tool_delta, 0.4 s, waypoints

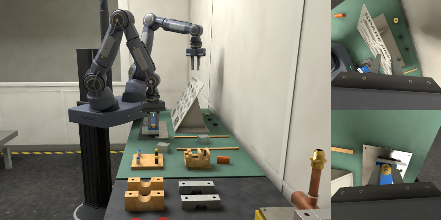R -60 381 1248, 0 100 -1, -96 0 -29, 26. L 184 127 1610, 0 100 0, 88 0 -48, 25. Base. Camera 449, 0 24 97, 100 0 0

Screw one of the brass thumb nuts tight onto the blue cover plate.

R497500500499499603474 L501500500 B500500500
